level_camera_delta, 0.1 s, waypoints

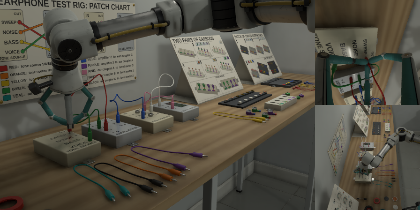R -238 278 812, -11 93 36, -29 -38 88, 5, tips 0 -6 165, 9 5 167, -10 5 167. Base. Camera 318, 0 25 97, 100 0 0

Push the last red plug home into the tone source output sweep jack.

R500500500500500500495t500505497i490495495m510495495 B500500500
